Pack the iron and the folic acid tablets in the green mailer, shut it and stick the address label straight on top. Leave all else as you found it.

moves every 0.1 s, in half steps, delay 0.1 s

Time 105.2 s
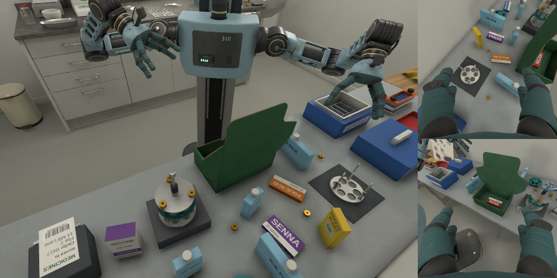C543 R465573418573558464451507413112t519434631i519566631m481566631r481434631e385589484 L604589380466574443414500551112t519566631i519434631m481434631r481566631e636595470

B496522469
B498513482
hold
hold
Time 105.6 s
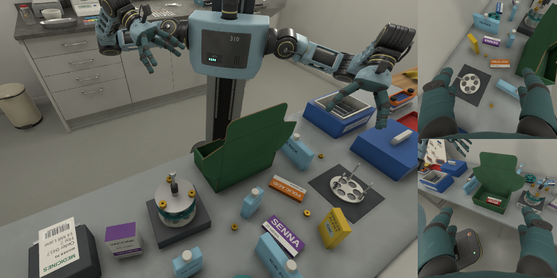C543 R466573423569558457443507418112t519434631i519566631m481566631r481434631e394589497 L601589372460574446420500559112t519566631i519434631m481434631r481566631e641595459

hold
hold
hold
hold
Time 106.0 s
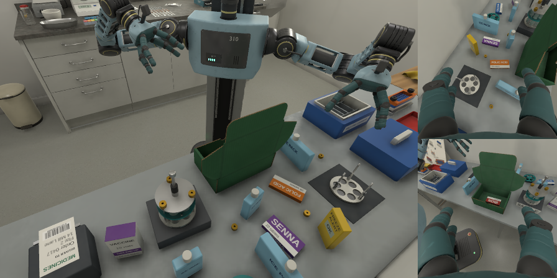C543 R465573423569557457443507418112t519434631i519566631m481566631r481434631e394589497 L600589372460574446420500559112t519566631i519434631m481434631r481566631e641596459

hold
hold
L490512497497500501500
L483528490495500504500
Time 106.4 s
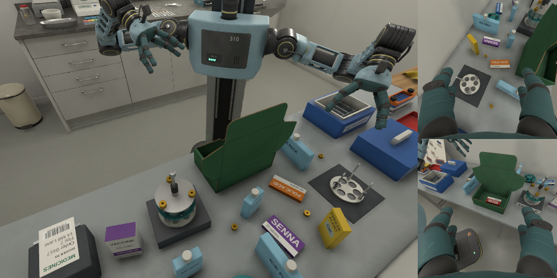C543 R466573423569558457443507418112t519434631i519566631m481566631r481434631e394589497 L601589372460574446420500559112t519566631i519434631m481434631r481566631e641596459

L467554481492500507500
L456572472489498507500
L444588465488498509500
L437596461489498507500
